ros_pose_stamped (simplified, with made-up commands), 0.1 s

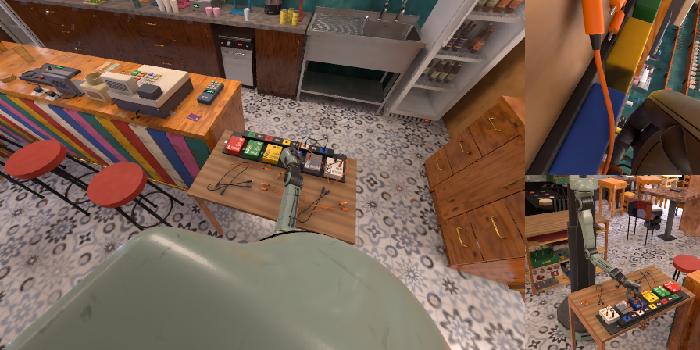R 711 277 62, 93 -11 -34, 12 99 1, 2, tips 17 38 128, 25 64 133, 8 54 76, -13 51 68. Base. Head 38 57. Camera 86 43 816, 44 34 -84, 61 -79 0
pose: {position: {x: 0.7106, y: 0.2771, z: 0.0619}, orientation: {x: 0.055, y: 0.818, z: -0.030, w: 0.572}}
gripper: {position: 0.0017}
thumb: {thumb_x: 0.0166, thumb_y: 0.0382, thumb_z: 0.1279}
index: {index_x: 0.0248, index_y: 0.0645, index_z: 0.1329}
middle: {middle_x: 0.0083, middle_y: 0.0535, middle_z: 0.0763}
ring: {ring_x: -0.0133, ring_y: 0.0512, ring_z: 0.0676}
base: {forward: 0.0000, left: 0.0000, turn_left: 0.000}
head: {pan: 0.655, tilt: 0.988}

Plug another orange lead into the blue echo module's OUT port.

pose: {position: {x: 0.7107, y: 0.2770, z: 0.0625}, orientation: {x: 0.055, y: 0.818, z: -0.030, w: 0.571}}
gripper: {position: 0.0093}
thumb: {thumb_x: 0.0181, thumb_y: 0.0322, thumb_z: 0.1279}
index: {index_x: 0.0238, index_y: 0.0725, index_z: 0.1319}
middle: {middle_x: 0.0083, middle_y: 0.0530, middle_z: 0.0798}
ring: {ring_x: -0.0133, ring_y: 0.0502, ring_z: 0.0711}
head: {pan: 0.653, tilt: 0.988}
